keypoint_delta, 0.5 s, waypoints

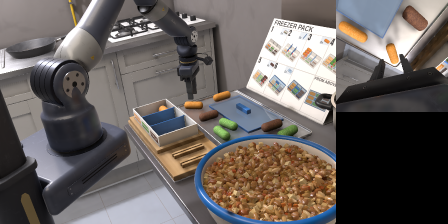R 21 519 1235, 0 100 -1, -31 -1 -95, 43. Base. Camera 1347, -6 43 90, 99 14 0

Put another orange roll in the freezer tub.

R499535497501500502501501502 B500500500
